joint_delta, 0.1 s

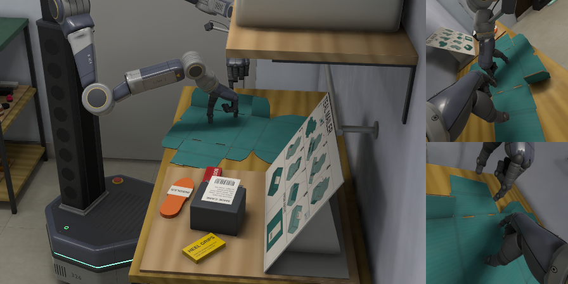R joints 28 39 -62 85 44 -67 -16, 517 -32 27, 0 0 -100, 62 78 0, 52, tips 15 1 125, 15 92 126, 6 44 74, -10 41 66, -22 39 59. L joints 46 62 -83 91 80 -64 -30, 492 94 88, 0 0 -100, -37 93 0, 47, tips 15 -4 125, 15 -88 126, 6 -44 73, -10 -40 65, -21 -39 59. Torso joints 551. Base. Camera 1252 -1682 985, -37 78 -50, 90 43 1

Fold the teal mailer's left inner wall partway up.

R501500500500501500499501t499499500i500500500m500500500r500500500l500500500 L513463471467491526439499t500503499i500496499m500500501r500500501l500500501 B500500500
